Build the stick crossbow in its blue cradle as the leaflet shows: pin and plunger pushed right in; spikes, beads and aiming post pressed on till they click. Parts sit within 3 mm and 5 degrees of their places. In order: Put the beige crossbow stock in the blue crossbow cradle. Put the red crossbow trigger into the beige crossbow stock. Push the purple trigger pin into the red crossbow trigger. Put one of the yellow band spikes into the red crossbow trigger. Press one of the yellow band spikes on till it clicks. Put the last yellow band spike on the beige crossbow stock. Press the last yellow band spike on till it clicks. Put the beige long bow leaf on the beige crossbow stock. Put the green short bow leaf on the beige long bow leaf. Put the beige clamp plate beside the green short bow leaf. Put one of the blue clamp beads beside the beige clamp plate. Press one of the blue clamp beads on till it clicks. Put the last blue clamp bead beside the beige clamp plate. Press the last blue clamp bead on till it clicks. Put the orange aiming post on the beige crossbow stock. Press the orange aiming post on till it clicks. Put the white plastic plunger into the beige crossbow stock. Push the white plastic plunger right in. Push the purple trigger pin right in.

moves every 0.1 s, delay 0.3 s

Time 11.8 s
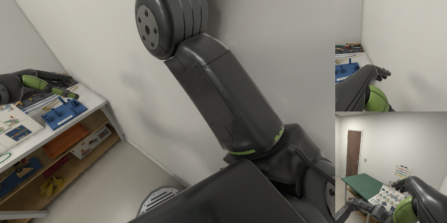C548 R456463283453579461412460525096t515488623i521606624m504606625r487607622l472604602e502509305 L422552324561562550563500422096t515512623i521394624m504394625r487393622l472396602e370556223 E476549

Le510529517
Le512529518
Le515529520
Le518528522
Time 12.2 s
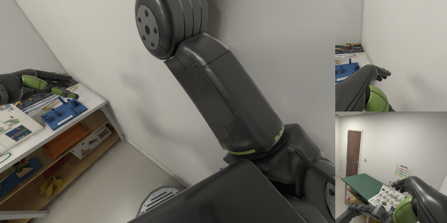C548 R456463283453579461412460525096t515488623i521606624m504606625r487607622l472604602e502509305 L422552323561562550563500422096t515512623i521394624m504394625r487393622l472396602e373567229 E476549

Le516523519
hold
L501498499
hold
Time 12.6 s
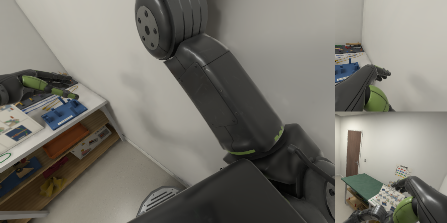C548 R456463283453579461412460525096t515488623i521606624m504606625r487607622l472604602e502509305 L422552323561561550563500422096t515512623i521394624m504394625r487393622l472396602e379580237 E476549

hold
hold
Rm500499500
Ri498500500m500485500r500492501l500499501
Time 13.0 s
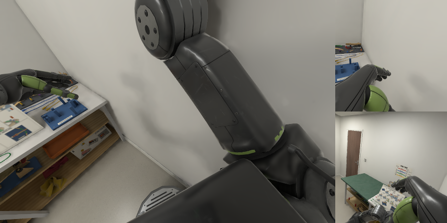C548 R456463283453579461412460525096t515488623i521606624m504606625r487607622l472604602e502509305 L422552323561562550563500422096t515512623i521394624m504394625r487393622l472396602e381582240 E476549

Ri496500500m500453485r500462496l502480507
Ri495500500m501445465r502437471l505448498
Rm502460454r502448450l507438471
Ri498500500m502483465r502475452l505460452
Rr501496474l502488464
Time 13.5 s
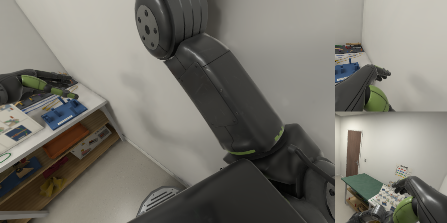C548 R456463283453579461412460525092t515488623i519606624m504584623r487592623l472599605e502509305 L422552323561562550563500422096t515512623i521394624m504394625r487393622l472396602e381582240 E476549

Rl500501483
hold
Rr500500499 B502501503
Rl500500499 B509503511
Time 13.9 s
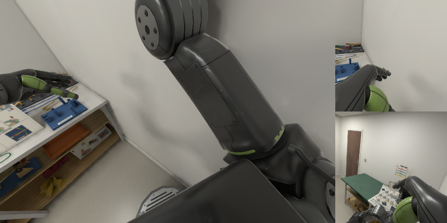C548 R456463283453579461412460525072t515488623i516605624m506544576r490540569l479538565e502509305 L422552323561562550563500422096t515512623i521394624m504394625r487393622l472396602e381582240 E476549

B518505523
B527508535
B535512546
L498501503 B542515554
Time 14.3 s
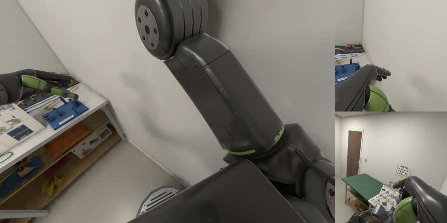C548 R456462283453579461412460525072t515488623i515606624m506543575r490540567l478539560e501509306 L422551324561562550563500422096t515512623i521394624m504394625r487393622l472396602e380582241 E476549

B547516561
B551517566
B553519569
B553519569
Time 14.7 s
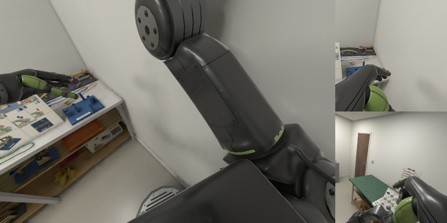C548 R456463283453579461412460525072t515488623i515606624m506543575r490540567l478539560e501509306 L422552324561562550563500423096t515512623i521394624m504394625r487393622l472396602e380582240 E476549

B551518567
B547517563
B542515556
B536512548
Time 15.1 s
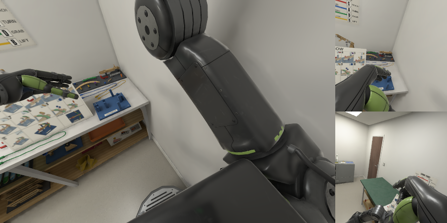C548 R456463283453579461412460525072t515488623i515606624m506543575r490540567l478539560e502509305 L422552323561562549563500422096t515512623i521394624m504394625r487393622l472396602e381582239 E476549

B529510538
B520507526
B511503513
B505500505
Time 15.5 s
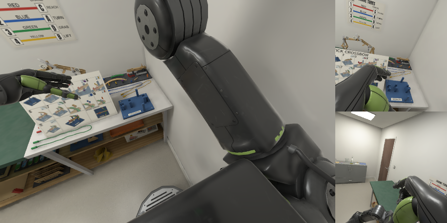C548 R456463282453579461412460525072t515488623i515606624m506543575r490540567l478539560e503508304 L423552323561562549563500422096t515512623i521394624m504394625r487393622l472396602e382582239 E476549

B506498506
B513496512
B521494519
B528493525
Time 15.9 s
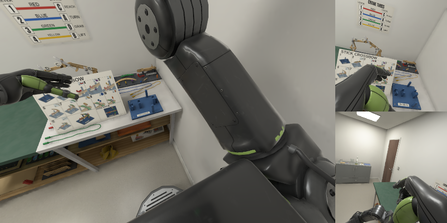C548 R457463282453579461412460525072t515488623i515606624m506543575r490540567l478539560e503508304 L423552323561562550563500422096t515512623i521394624m504394625r487393622l472396602e382582239 E476549

B534491530
B540490536
B545489540
B549488544
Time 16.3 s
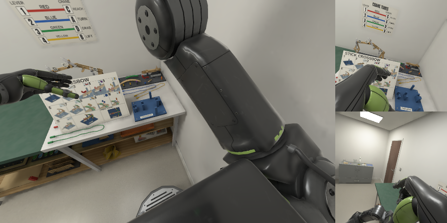C548 R456462283453579461412460525072t515488623i515606624m506543575r490540567l478539560e501509307 L422552324561562550563500422096t515512623i521394624m504394625r487393622l472396602e381582241 E476549

B552487547
B555487550
B556487551
B557487551
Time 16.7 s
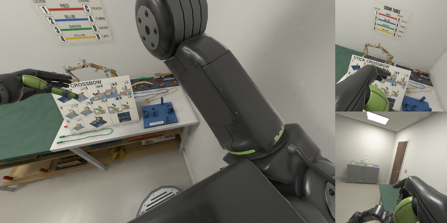C548 R456463283453579461412460525072t515488623i515606624m506543575r490540567l478539560e502509306 L422552324561562550563500422096t515512623i521394624m504394625r487393622l472396602e381582240 E476549

B557486551
B556487550
B553487548
B550488545
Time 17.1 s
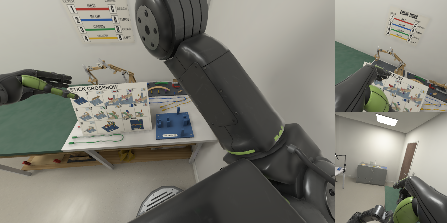C548 R456463283453579461412460525072t515488623i515606624m506543575r490540567l478539560e502509305 L422552324561562550563500422096t515512623i521394624m504394625r487393622l472396602e381582240 E476549

B546489542
B541490537
B535491532
B529492527
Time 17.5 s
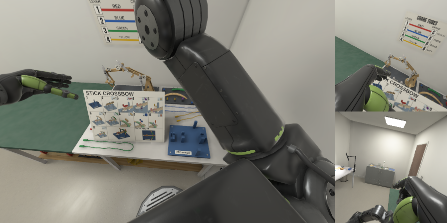C548 R456463282453579461412460525072t515488623i515606624m506543575r490540567l478539560e502508304 L422552323561562549563500422096t515512623i521394624m504394625r487393622l472396602e381582239 E476549

B523494521
B516496514
B509498508
hold
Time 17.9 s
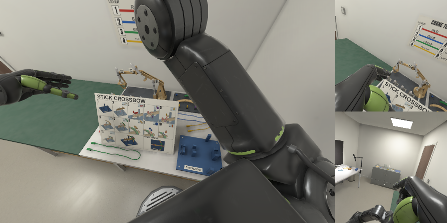C548 R456463282453579461412460525072t515488623i515606624m506543575r490540567l478539560e502508304 L422552323561562549563500422096t515512623i521394624m504394625r487393622l472396602e381582239 E476549

hold
hold
hold
hold
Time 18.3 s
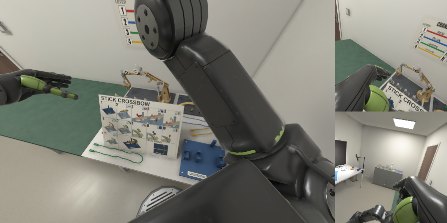C548 R456463282453579461412460525072t515488623i515606624m506543575r490540567l478539560e502508304 L422552323561562549563500422096t515512623i521394624m504394625r487393622l472396602e381582239 E476549

hold
hold
hold
hold
